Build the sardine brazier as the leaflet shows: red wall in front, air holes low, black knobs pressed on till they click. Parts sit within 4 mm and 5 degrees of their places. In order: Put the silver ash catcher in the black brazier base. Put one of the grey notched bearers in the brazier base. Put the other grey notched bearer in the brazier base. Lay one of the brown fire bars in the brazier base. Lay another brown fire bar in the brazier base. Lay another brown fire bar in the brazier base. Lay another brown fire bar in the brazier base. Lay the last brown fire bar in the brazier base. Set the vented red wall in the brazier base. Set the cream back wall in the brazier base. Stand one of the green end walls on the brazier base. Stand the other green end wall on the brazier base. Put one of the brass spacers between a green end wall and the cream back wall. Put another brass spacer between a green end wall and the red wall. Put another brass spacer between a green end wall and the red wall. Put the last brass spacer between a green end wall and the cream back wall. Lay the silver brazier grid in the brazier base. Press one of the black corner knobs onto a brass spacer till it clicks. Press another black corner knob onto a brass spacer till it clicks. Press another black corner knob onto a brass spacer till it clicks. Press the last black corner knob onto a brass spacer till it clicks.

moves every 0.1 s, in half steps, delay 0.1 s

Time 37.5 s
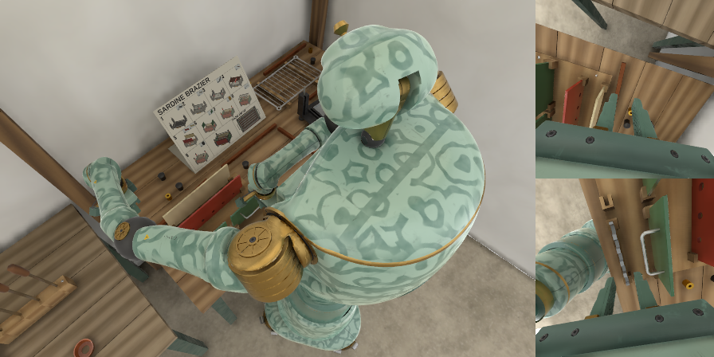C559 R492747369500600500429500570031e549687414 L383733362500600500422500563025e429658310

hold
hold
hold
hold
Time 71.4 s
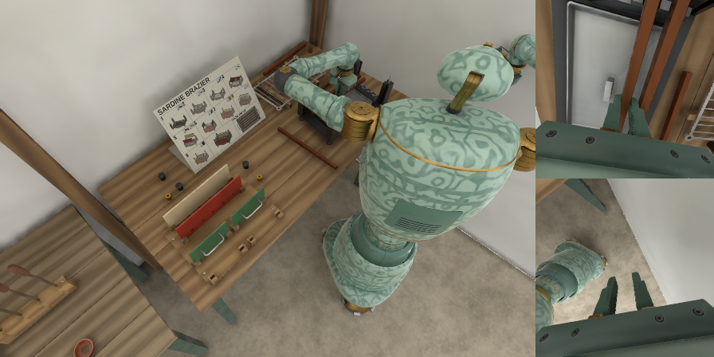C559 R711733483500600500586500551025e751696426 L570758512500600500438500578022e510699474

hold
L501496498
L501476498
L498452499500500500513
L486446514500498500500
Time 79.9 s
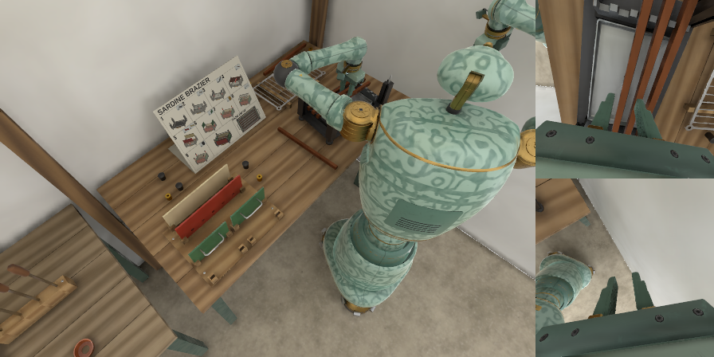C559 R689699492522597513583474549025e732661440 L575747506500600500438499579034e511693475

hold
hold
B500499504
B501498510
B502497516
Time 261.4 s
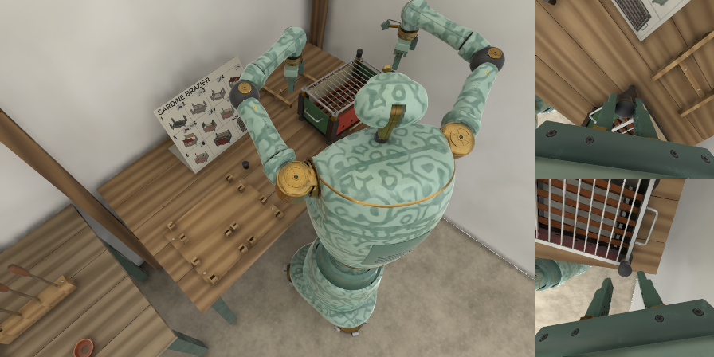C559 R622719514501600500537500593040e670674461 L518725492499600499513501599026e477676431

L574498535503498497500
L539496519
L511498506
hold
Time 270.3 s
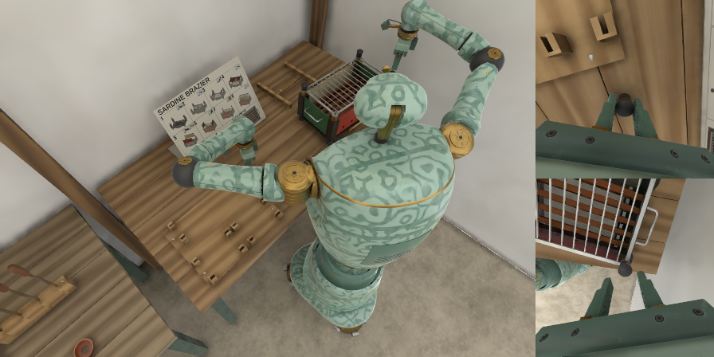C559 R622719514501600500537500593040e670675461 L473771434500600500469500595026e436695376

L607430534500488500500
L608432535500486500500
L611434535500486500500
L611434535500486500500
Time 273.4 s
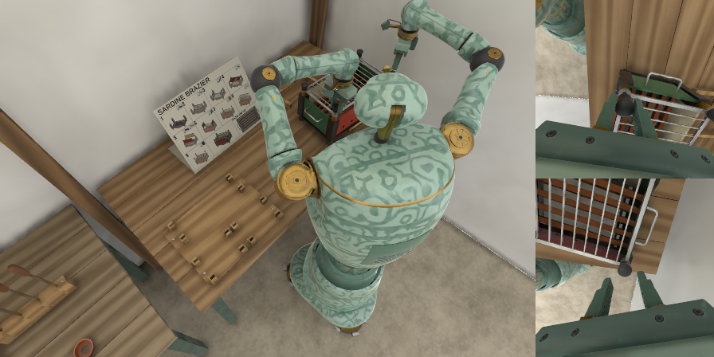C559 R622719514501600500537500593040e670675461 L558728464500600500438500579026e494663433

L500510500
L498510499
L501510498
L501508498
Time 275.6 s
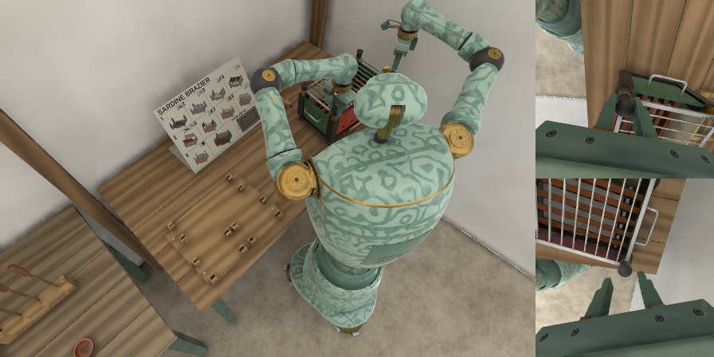C559 R622719514501600500537500593040e670675461 L558733464500600500438500579026e494666434

hold
hold
hold
L501500498498500499514
hold
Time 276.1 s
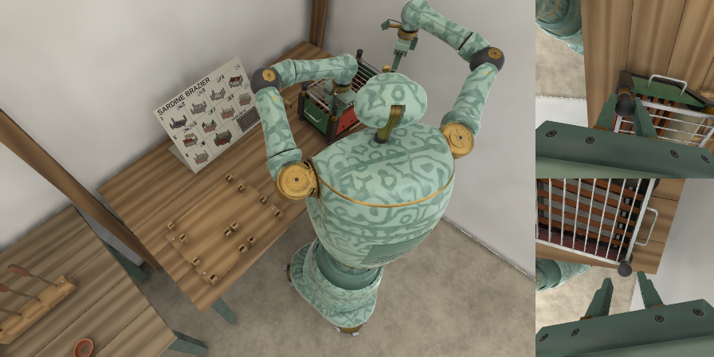C559 R622719514501600500537500593040e670675461 L558733464500600500438500579026e494666434

hold
hold
R501496498 L501496498
R509478492 L501484498
R520460482502500501520 L501470498
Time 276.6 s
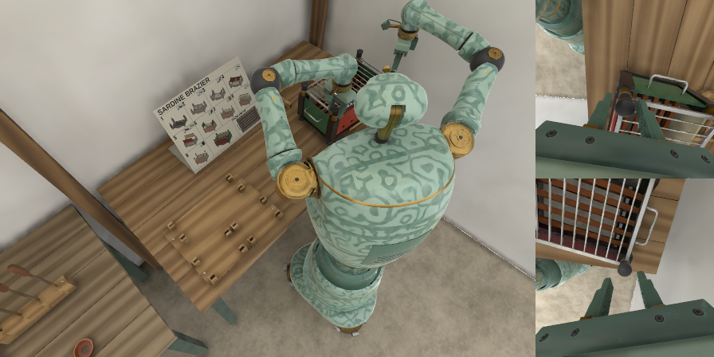C559 R622718514501600500537500593040e670674460 L558732464501600499438501579040e494666434

R538448464 L500456497
R556444448500500500500 L498444493500500500519
R569448438 L490434474
R569456438 L484430448
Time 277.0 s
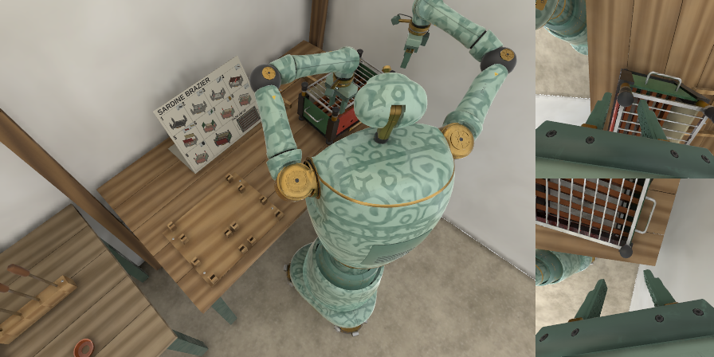C559 R630709508500600501537500593060e676671455 L558725464501600500438501579057e494662432

R559464447 L471436416
R543472460 L464446395
R523486478 L465460401
L473472423
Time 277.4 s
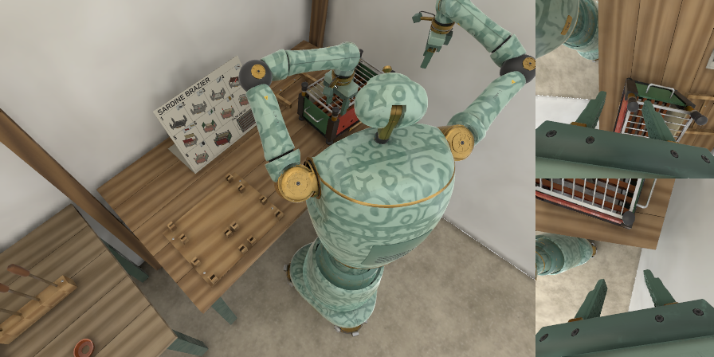C559 R642702498500600501537500593060e686671445 L553712449501600500438500579059e486651423

R501500498 L486486457
L494496485
hold
hold
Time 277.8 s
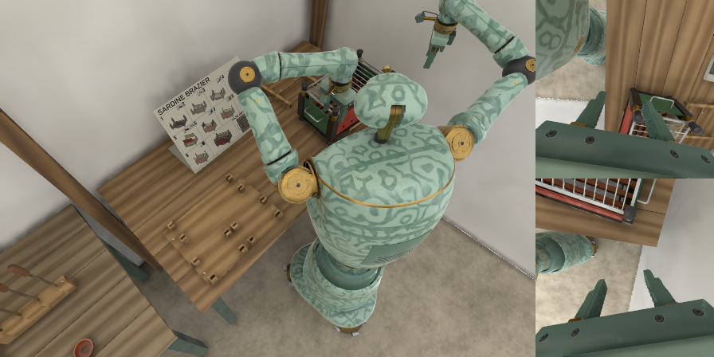C559 R643701497500600500537500593060e687670445 L550708439501600500438500579059e481647417

L500500497
hold
hold
hold
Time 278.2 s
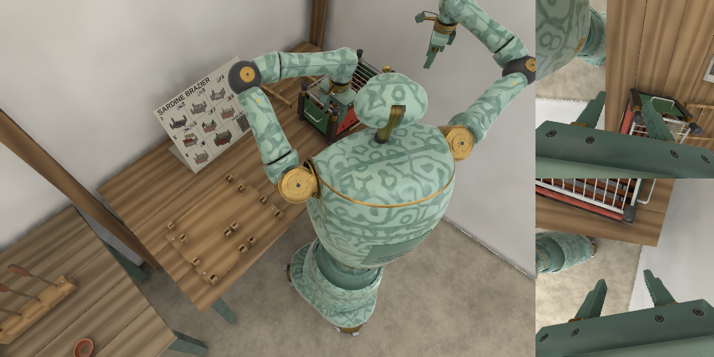C559 R643701497500600500537500593060e687670445 L550708438501600500438501579059e481647417

hold
hold
hold
hold
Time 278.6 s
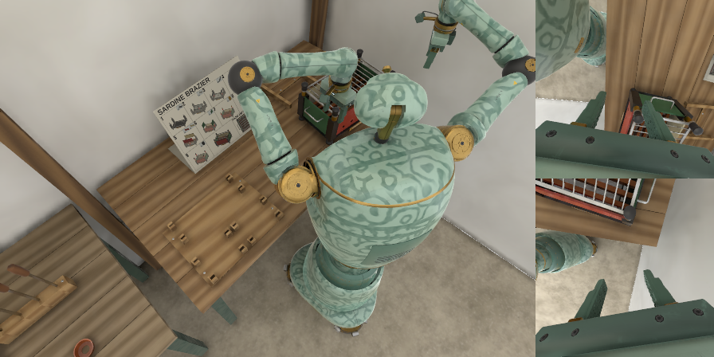C559 R643701497500600500537500593060e687670445 L550708438501600500438501579059e481647417

done
